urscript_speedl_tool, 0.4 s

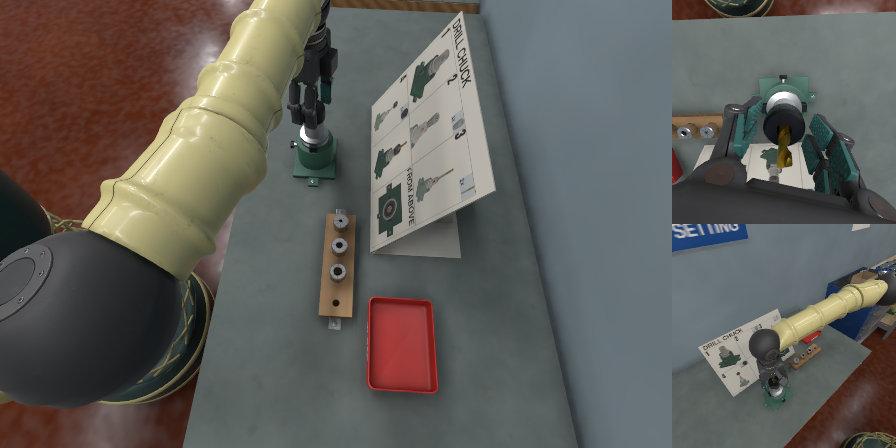R -42 497 514, 1 100 0, 37 0 93, 62. Camera 668, 1 89 45, 100 -1 0

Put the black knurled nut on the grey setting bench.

speedl(in_tool([0.000, -0.001, 0.006, 0.00, -0.01, 1.97]), a=5)
rq_move(113)
